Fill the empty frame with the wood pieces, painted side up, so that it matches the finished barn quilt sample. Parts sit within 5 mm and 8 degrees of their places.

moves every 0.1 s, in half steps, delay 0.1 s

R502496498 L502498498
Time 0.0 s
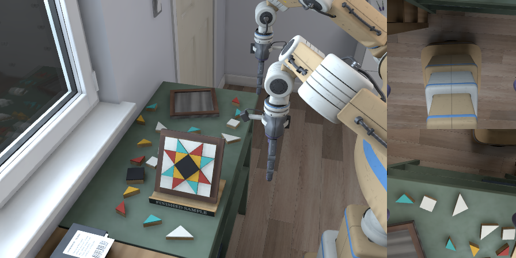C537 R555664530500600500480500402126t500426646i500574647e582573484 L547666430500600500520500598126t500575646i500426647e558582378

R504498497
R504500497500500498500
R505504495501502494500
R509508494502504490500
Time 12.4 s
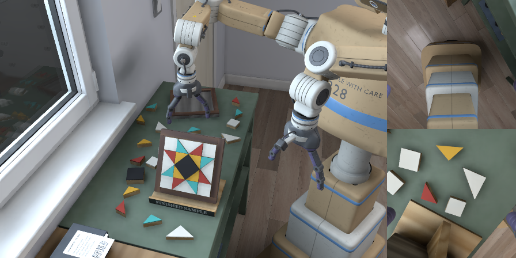C537 R491683504500600500598500519113t500435647i500565647e513602551 L561666417500600500434500575126t500575646i500426647e609582393

R436578516500518500500t500506500i500489500e483524472
R432594519500518502500t500506500i500489500e480536465
R436594518501516504500t500506500i500488500e480550461
R442588517501514504500t500507500i500489500e480558461
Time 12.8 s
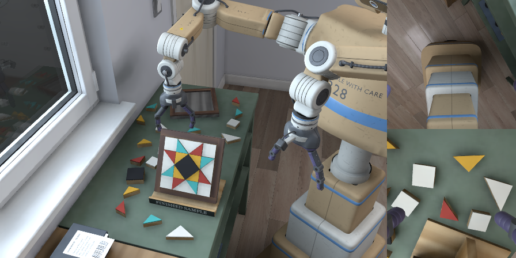C537 R478697507501600500600499507093t500443646i500553647e509606545 L561666417500600500434500575126t500575646i500426647e609582393

R454566513498512502500t500507500i500489500e486548462
R467540511498508502500t500508500i500488500e489536471
R485516506t500508500i500488500
Rt500508500i500488500
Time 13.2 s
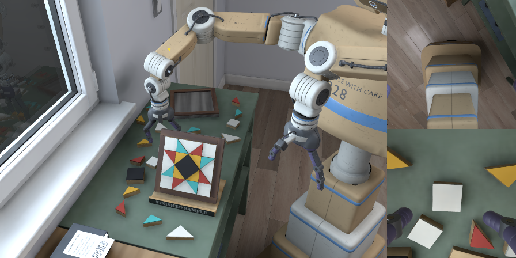C537 R467712510501600500600499498072t500451646i500540647e507616537 L561666417500600500434500575126t500575646i500426647e609582393

R502496500t500508500i500494500
Rt500510500i500495500
Rt500512500i500496500
Rt500512500
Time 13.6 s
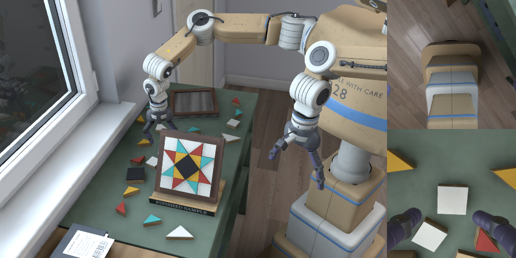C537 R466713510500600500600500498052t500462646i500530647e507616537 L561666417500600500434500575126t500575646i500426647e609582393

Rt500508498i500486496
Rt500504500i500499500
R504500501i500501500
R504510501
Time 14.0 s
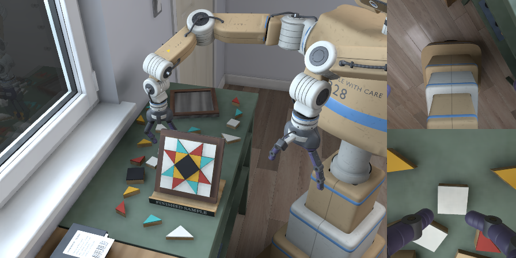C537 R466713510500600500600500498031t500473645i500521645e507616537 L561666417500600500434500575126t500575646i500426647e609582393

R506522501
R506530499
R504530501
R504522499
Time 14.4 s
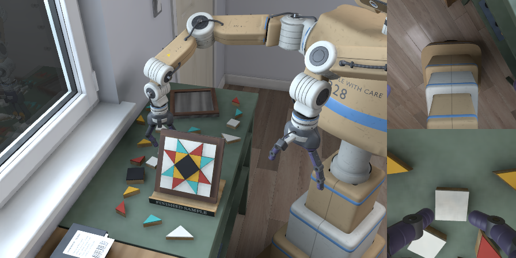C537 R467718511500600500600500498036t500473646i500526646e506619536 L561666417500600500434500575126t500575646i500426647e609582393

R504512499
hold
R502498502
hold
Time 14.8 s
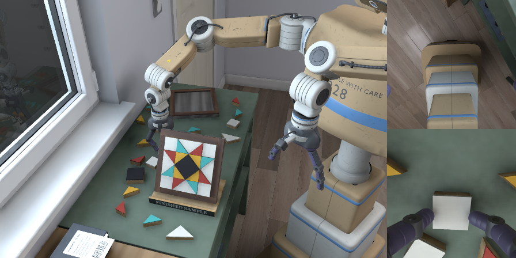C537 R467722511500600500600500498036t500473646i500526646e506621535 L561666417500600500434500575126t500575646i500426647e609582393

hold
Rt500506500i500496500
hold
Rt500506500i500496500
